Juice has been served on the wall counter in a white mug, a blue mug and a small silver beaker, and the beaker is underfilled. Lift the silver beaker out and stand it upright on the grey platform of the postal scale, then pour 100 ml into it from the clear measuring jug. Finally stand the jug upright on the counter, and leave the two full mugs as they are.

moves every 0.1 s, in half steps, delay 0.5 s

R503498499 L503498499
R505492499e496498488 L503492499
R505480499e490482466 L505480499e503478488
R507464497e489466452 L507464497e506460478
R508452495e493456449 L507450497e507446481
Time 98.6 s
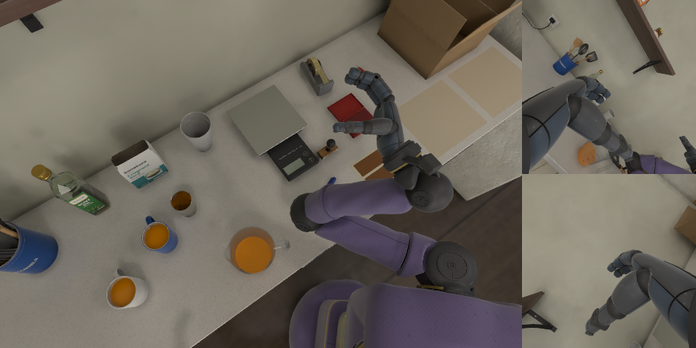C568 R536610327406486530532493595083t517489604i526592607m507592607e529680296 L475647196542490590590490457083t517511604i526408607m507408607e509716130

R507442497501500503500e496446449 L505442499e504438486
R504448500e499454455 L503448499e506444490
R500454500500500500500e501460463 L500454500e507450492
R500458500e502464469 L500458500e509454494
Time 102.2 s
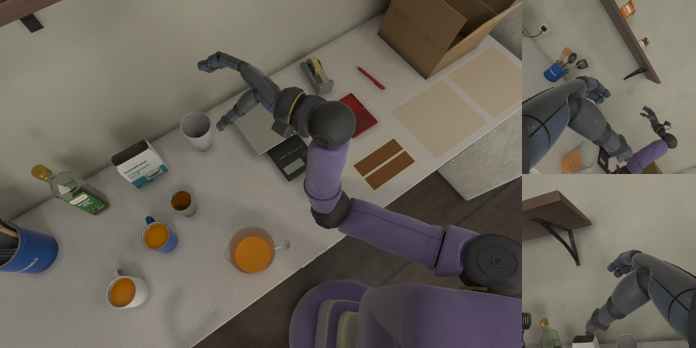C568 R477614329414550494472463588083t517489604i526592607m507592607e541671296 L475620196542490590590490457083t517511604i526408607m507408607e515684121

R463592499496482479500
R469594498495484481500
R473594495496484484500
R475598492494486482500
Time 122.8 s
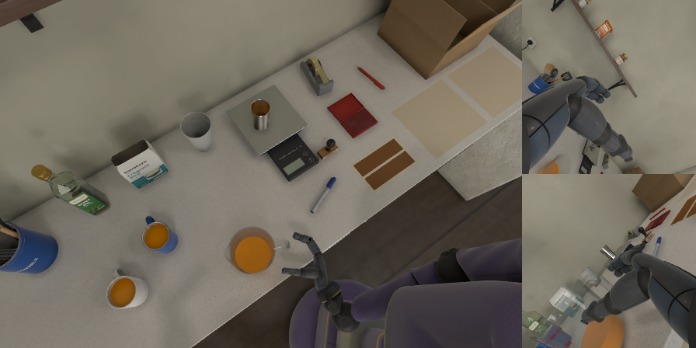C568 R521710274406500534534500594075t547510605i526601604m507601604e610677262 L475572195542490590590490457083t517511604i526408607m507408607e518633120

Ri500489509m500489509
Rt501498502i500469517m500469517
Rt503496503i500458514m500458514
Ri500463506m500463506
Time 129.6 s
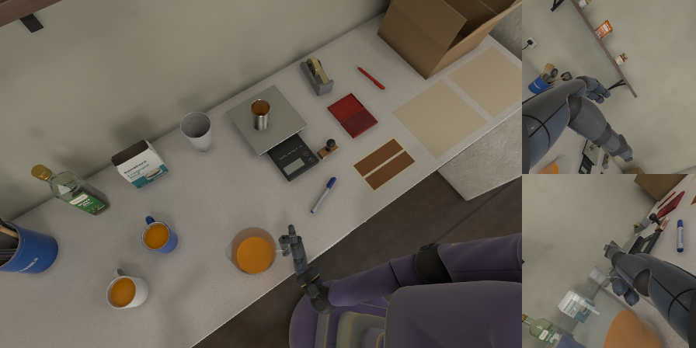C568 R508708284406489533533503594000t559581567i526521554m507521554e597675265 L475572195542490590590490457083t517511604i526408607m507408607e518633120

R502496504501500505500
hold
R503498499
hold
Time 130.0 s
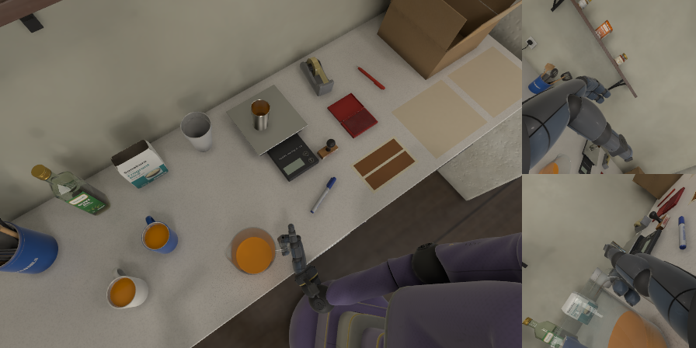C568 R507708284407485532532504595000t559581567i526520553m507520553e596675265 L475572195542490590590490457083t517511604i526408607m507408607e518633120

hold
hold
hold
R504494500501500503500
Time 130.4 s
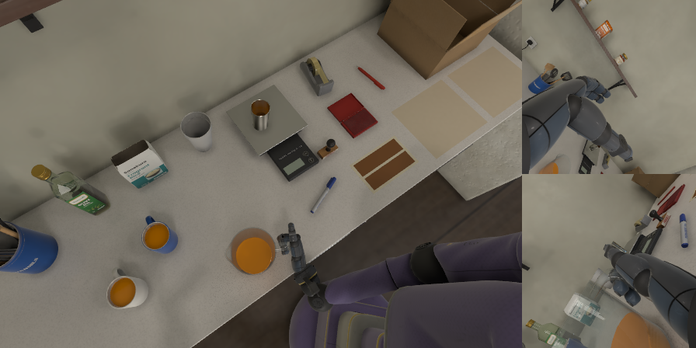C568 R507708285407482532532504595000t559581567i526520553m507520553e595675265 L475572196542490590590490457083t517511604i526408607m507408607e518633120

R504492500500500504500
R503488499500500507500
R503484499501500510500m500502493
R503482499500500512500i500503498m500501494
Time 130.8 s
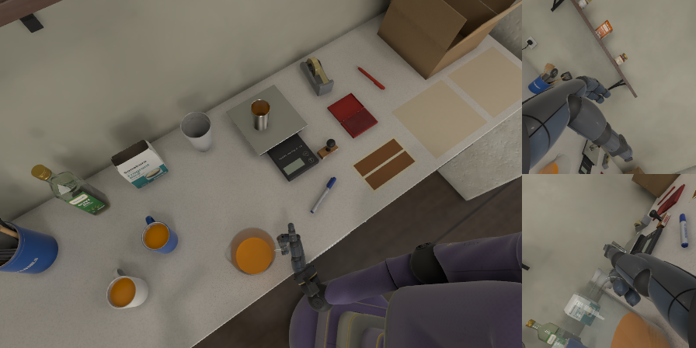C568 R507708285407482532532504595000t559581567i526520553m507520553e595675265 L475572195542490590590490457083t517511604i526408607m507408607e518633120

R503482499501498510500i500503499m500502497e494498510
R502478501501500510500
R503474502501500510500
R502466501500500512500m500502496
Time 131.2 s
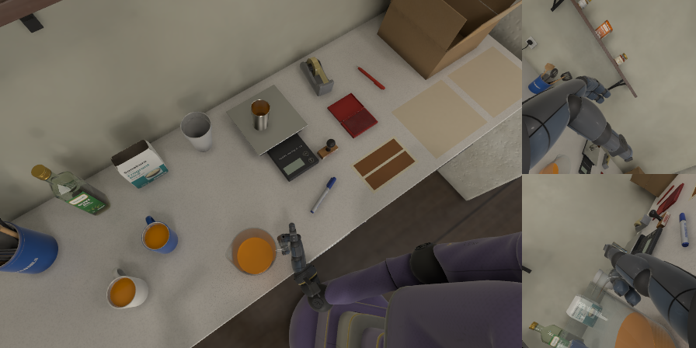C568 R507706285408477533532506595000t559581567i526520552m507520552e594675265 L475572196542490590590490457083t517511604i526408607m507408607e518633120

R502460501498500511500i500503497m500502495
R503462499499500509500m500502492
R504470500
R503480499
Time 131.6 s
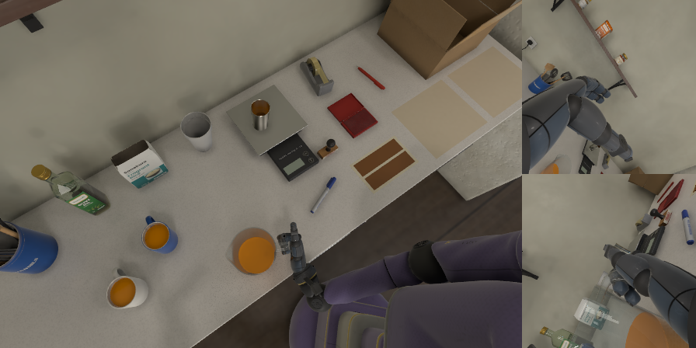C568 R508702285410471532531507595000t559581567i526520553m507520553e594674266 L475572196542490590590490457083t517511604i526408607m507408607e518633120

hold
hold
R502496501498500503500
hold
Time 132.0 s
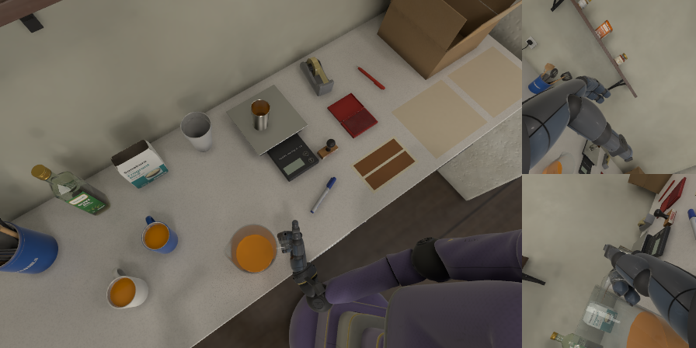C568 R508695285411466532531509595000t559581567i526520553m507520553e597675268 L475572196542490590590490457083t517511604i526408607m507408607e518633120

hold
Rt499499503i500498495m500498495
Rt497498505
hold
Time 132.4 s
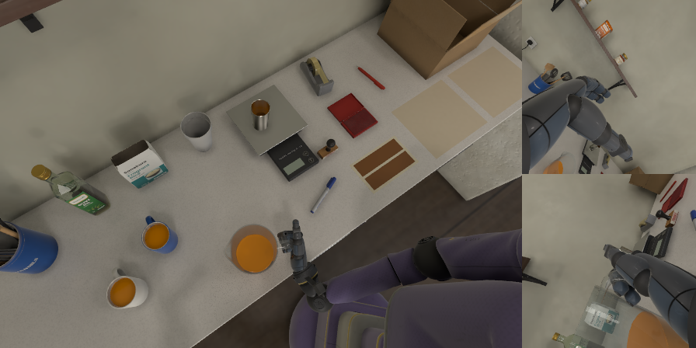C568 R508695285412466532531509595000t559581567i526520553m507520553e597675268 L475572196542490590590490457083t517511604i526408607m507408607e518633120

hold
Rt498501500
hold
hold
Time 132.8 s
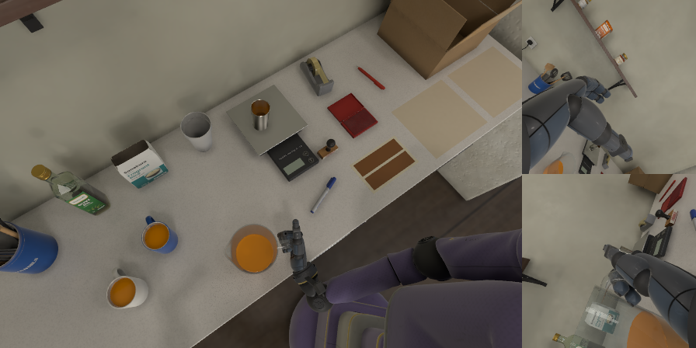C568 R508695285412466532531509595000t560580569i526519552m507519552e597675268 L475572196542490590590490457083t517511604i526408607m507408607e518633120

hold
hold
hold
R503494499
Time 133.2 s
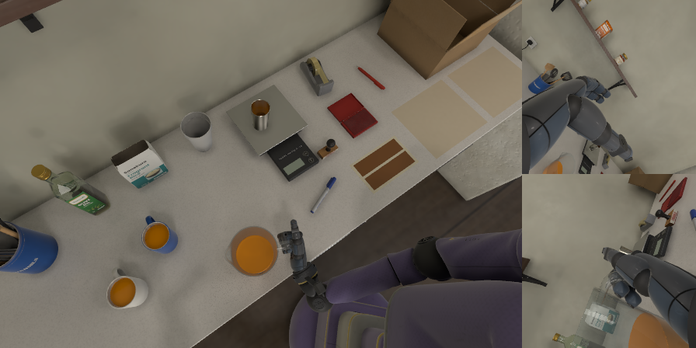C568 R508695285412465532531509595000t558579572i526518552m507518552e597675268 L475572196542490590590490457083t517511604i526408607m507408607e518633120

R503488499
R502480501
R505470508499502502500
R510462515499504502500
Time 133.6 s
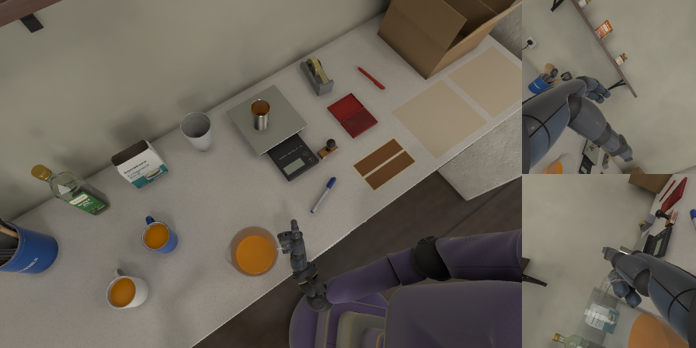C568 R508695285412465532531509595000t558579571i526518552m507518552e597675268 L475572196542490590590490457083t517511604i526408607m507408607e518633120

R518466536498510499500
R526474558498516499500
R532484571497522498500e514498527
R533488576498524496500
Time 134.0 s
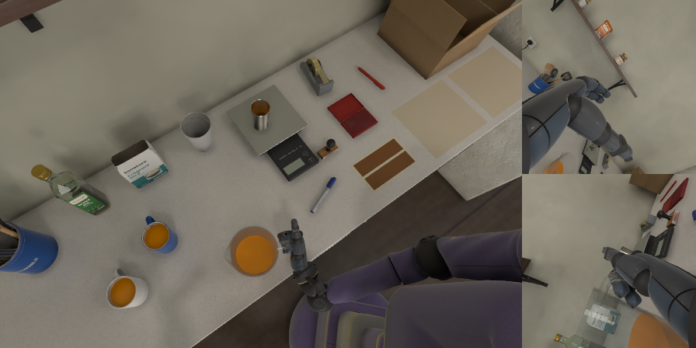C568 R508691285412465533531509595000t558579571i526518552m507518552e599675269 L475572196542490590590490457083t517511604i526408607m507408607e518633120

R535492577498524496500
R535492577498522496500
R534490579497524498500
R534490579497524498500
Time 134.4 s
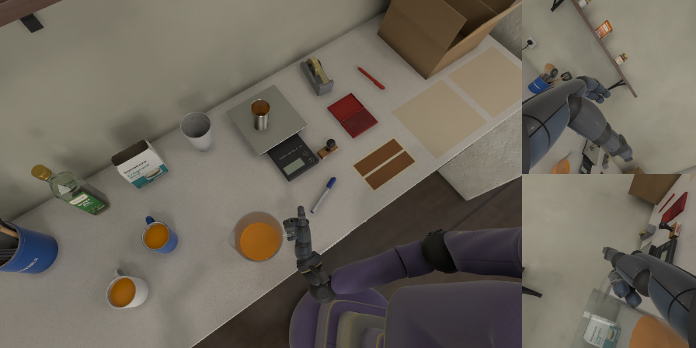C568 R512687294415467540539509591000t557580571i526518551m507518551e603675272 L475572196542490590590490457083t517511604i526408607m507408607e518633120

R534490579498524496500e501494526
R536490580498524496500e500492528
R535490582498524496500e497492524
R534492579498524496500e495492523
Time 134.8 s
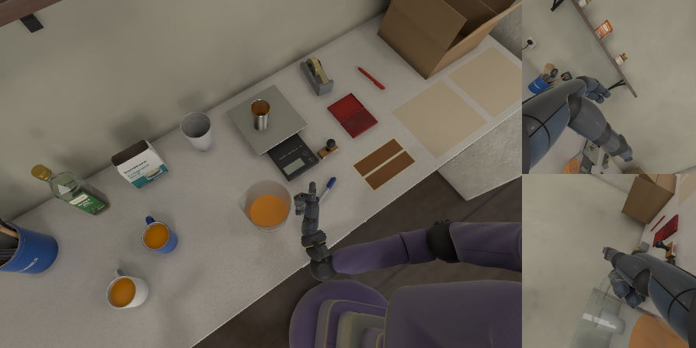C568 R520685314423471557557508582000t557580571i526518551m507518551e606674279 L475572196542490590590490457083t517511604i526408607m507408607e518633120

R533490576497524498500
R534490579498524496500
R534490579498522496500
R532488578496522495500
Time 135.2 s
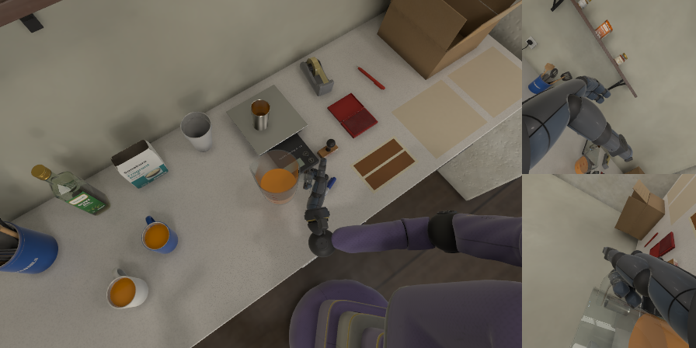C568 R528684332433475570571506570000t557580571i526518551m507518551e607673284 L475572196542490590590490457083t517511604i526408607m507408607e518633120

R524484573496520488500
R516482563492514481500e489484531
R503478542492506479500e499486529
R492476521491498476500
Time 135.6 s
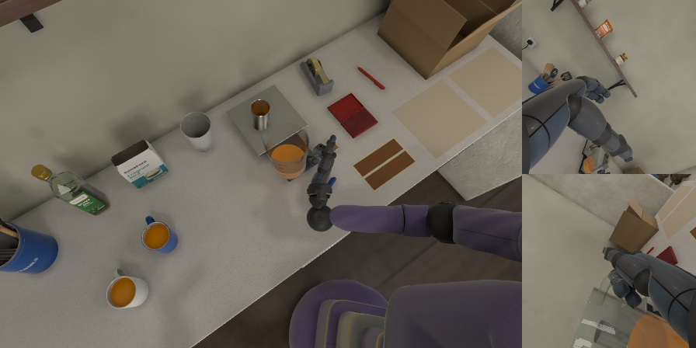C568 R535684349445479581582504557000t557580571i526518551m507518551e606671289 L475572196542490590590490457083t517511604i526408607m507408607e518633120

R485478510489496475500
R483478509488496477500
R479478511487496476500
R478480513486498477500
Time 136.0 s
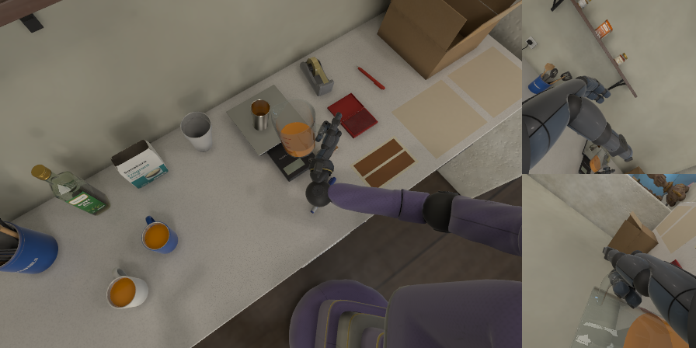C568 R539681363452489587587496548000t557580571i526518551m507518551e605668295 L475572196542490590590490457083t517511604i526408607m507408607e518633120

R478482513486500477500
R478484513486500480500
R481484512486500480500
R484488511487500483500
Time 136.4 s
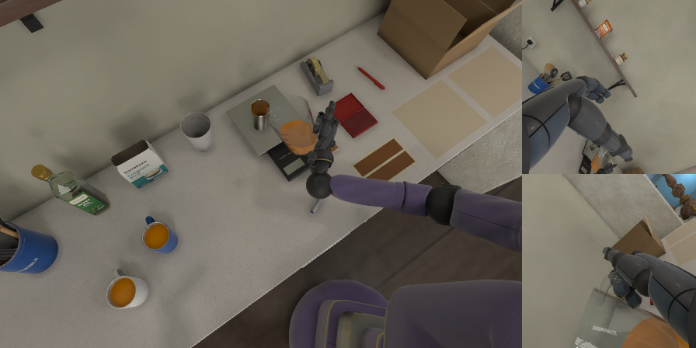C568 R535678365449504586585485551000t557580571i526518551m507518551e606668297 L475572196542490590590490457083t517511604i526408607m507408607e518633120

R486488508490500485500
R490490505491500488500
R492490505492500490500
R495492504494500491500
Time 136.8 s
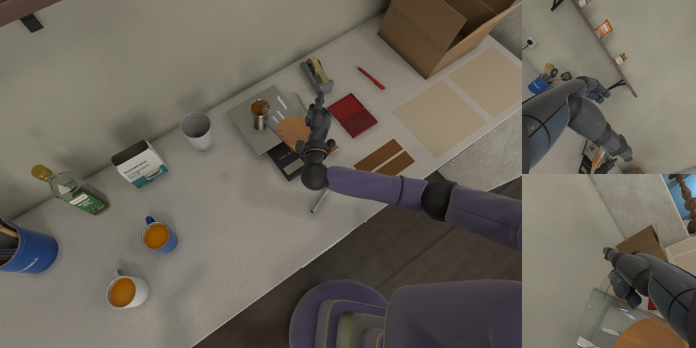C568 R529676369451524584581476554000t557580571i526518551m507518551e602666299 L475572196542490590590490457083t517511604i526408607m507408607e518633120

R496494502
R498494499497500498500
R499494497
hold
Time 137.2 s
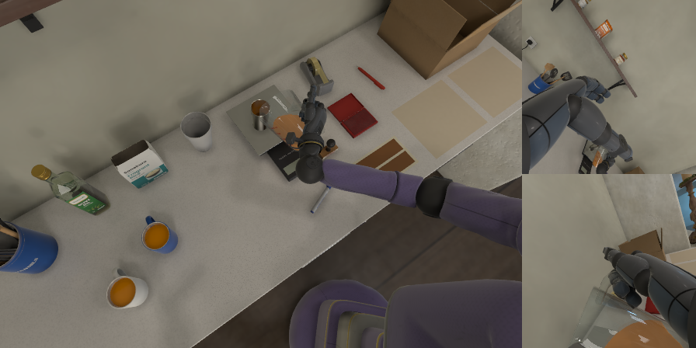C568 R526675371454534582578472556000t557580571i526518551m507518551e599664301 L475572196542490590590490457083t517511604i526408607m507408607e518633120

hold
hold
hold
hold
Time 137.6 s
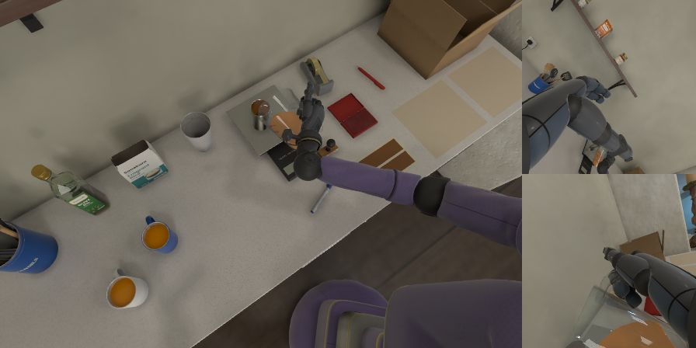C568 R526675372455537581577471556000t557580571i526518551m507518551e598664301 L475572196542490590590490457083t517511604i526408607m507408607e518633120

R503494495
hold
hold
hold
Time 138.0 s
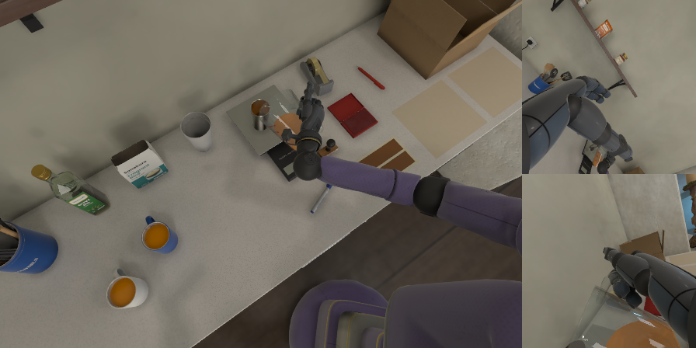C568 R525675372455537581577471556000t557580571i526517551m507518551e598664301 L475572196542490590590490457083t517511604i526408607m507408607e518633120

hold
hold
hold
hold
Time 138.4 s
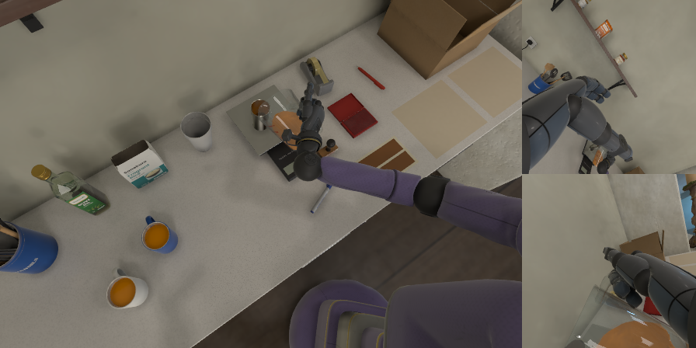C568 R525675371455537581577471556000t557580571i526517551m507517551e598664301 L475572196542490590590490457083t517511604i526408607m507408607e518633120

hold
hold
hold
hold
